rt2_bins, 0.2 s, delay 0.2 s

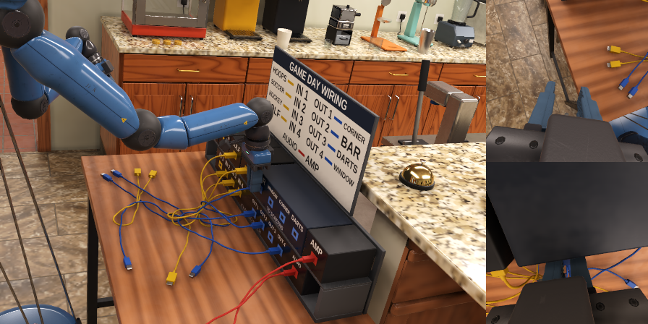R 668 -138 950, 9 0 -100, 0 -100 0, 14. L 378 440 994, 52 -29 -80, -46 -89 2, 34. Base. Camera 81 -1300 1662, 38 81 -44, 92 -36 14

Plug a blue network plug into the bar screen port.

0 128 128 128 128 128 128 255 128 128 128 128 128 128 163 129 128 128
